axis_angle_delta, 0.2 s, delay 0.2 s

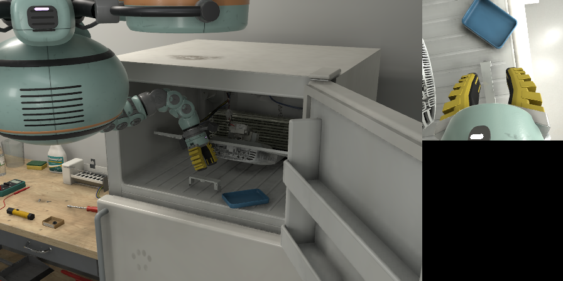R 270 -438 97, -35 -28 -89, -70 71 5, 45. Camera -1150 -20 648, 91 -28 -30, -29 -96 -1

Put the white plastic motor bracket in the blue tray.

position: 0.8 0.0 0.3; rotation: -0.56 -0.76 -0.32 3.2; gripper: 4.4
